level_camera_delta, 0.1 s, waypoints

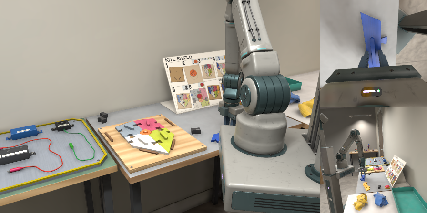R 289 545 1092, 1 100 0, 42 0 -91, 28. Base. Camera 569, -1 37 93, 100 1 0

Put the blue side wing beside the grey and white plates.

R500502500501500501500 B501500500
